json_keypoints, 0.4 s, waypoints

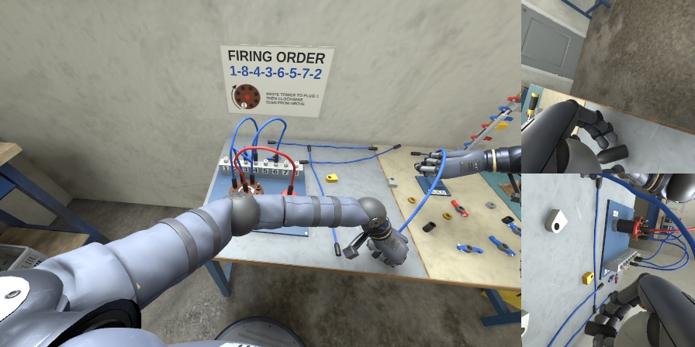R 688 -379 179, 72 32 -61, -50 86 -13, 10, tips 15 31 125, 24 55 126, 6 56 125, -10 43 56, -22 42 51. L 438 -273 27, 33 -9 -94, 46 89 8, 26, tips 15 -26 124, 24 -67 126, 6 -67 125, -9 -40 65, -21 -39 59. Base. Camera 127 19 638, 65 16 -74, 24 -97 0
{"right": {"points": [601.9, -417.6, 252.5, 695.8, -391.4, 181.0, 681.1, -365.9, 177.1], "thumb": [14.9, 30.6, 124.5], "index": [24.0, 54.6, 125.8], "middle": [5.7, 55.9, 125.0], "ring": [-10.0, 43.3, 55.8], "little": [-21.6, 41.7, 51.3]}, "left": {"points": [398.5, -262.4, 139.6, 448.1, -252.2, 28.3, 426.9, -293.3, 24.8], "thumb": [14.8, -25.9, 124.3], "index": [23.5, -67.4, 125.6], "middle": [6.4, -67.3, 125.4], "ring": [-9.5, -39.8, 65.4], "little": [-20.9, -38.7, 59.0]}, "base": [0.0, 0.0, 0.000]}

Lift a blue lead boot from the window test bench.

{"right": {"points": [601.8, -417.6, 252.7, 693.4, -387.1, 180.8, 683.4, -370.0, 178.1], "thumb": [16.7, 49.7, 118.0], "index": [21.4, 43.9, 121.7], "middle": [5.4, 48.0, 121.2], "ring": [-10.1, 43.6, 55.5], "little": [-20.8, 40.7, 52.1]}, "left": {"points": [397.3, -259.6, 136.7, 451.1, -253.0, 27.1, 429.6, -295.0, 24.2], "thumb": [14.8, -26.4, 124.7], "index": [23.5, -67.3, 125.6], "middle": [6.4, -67.8, 125.4], "ring": [-9.5, -39.3, 65.7], "little": [-20.6, -38.8, 59.2]}, "base": [0.1, 0.0, 0.000]}
